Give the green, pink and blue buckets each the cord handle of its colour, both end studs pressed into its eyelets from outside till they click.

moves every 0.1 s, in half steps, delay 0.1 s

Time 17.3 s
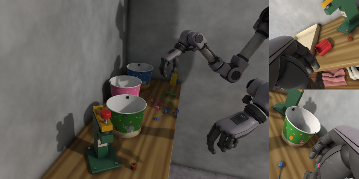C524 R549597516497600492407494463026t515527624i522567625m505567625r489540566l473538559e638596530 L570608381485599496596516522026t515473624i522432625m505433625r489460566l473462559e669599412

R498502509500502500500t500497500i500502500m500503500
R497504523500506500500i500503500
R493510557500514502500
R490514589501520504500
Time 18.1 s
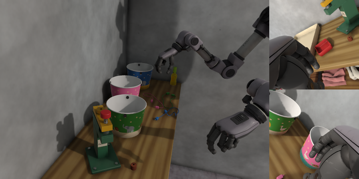C524 R545602542492599494402491484032t515524624i523570625m505570625r489540566l473538559e642597558 L570608381485599496596516522026t515473624i522432625m505433625r489460566l473462559e669599412

R486520614503528503500
R485518617503528503500
R484518615503528505500
R486518612503528505500
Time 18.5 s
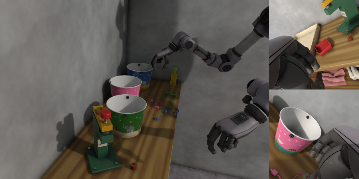C524 R541605567489599497401489504032t515524624i523570625m505570625r489540566l473538559e645592576 L570608381485599496596516522026t515473624i522432625m505433625r489460566l473462559e669599412

R486520612505528503500
R485518610505528503500
R486516606505528505500
R487516600503526503500
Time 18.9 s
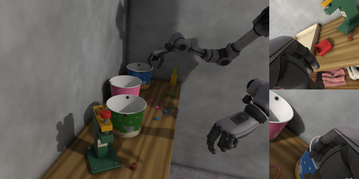C524 R537609591486599502404486524032t515524624i523570625m505570625r489540566l473538559e646587586 L570608381485599496596516522026t515473624i522432625m505433625r489460566l473462559e669599412

R490514570502518501500
R494506536502510501500
R498502511
hold
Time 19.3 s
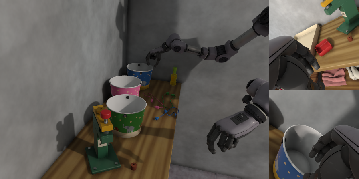C524 R535611604485599505407484534032t515524624i523570625m505570625r489540566l473538559e645585588 L570608381485599496596516522026t515473624i522432625m505433625r489460566l473462559e669599412

R500502500
hold
hold
hold
R500508500
